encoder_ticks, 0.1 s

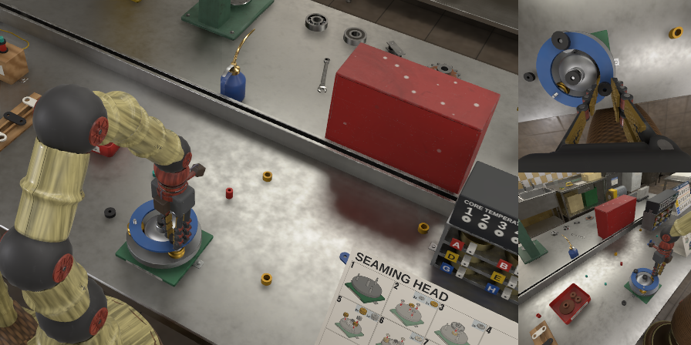R joints -17 -12 37 119 1 35 -168, 378 108 129, 0 0 -100, 8 -100 0, 27. Torso joints 268. Base. Camera -287 -689 1467, 52 44 -73, 68 -73 5
1857,1917,2472,3404,2054,2447,135,27,268,0,0,2048

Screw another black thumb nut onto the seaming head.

1857,1919,2474,3403,2055,2443,134,19,268,0,0,2048
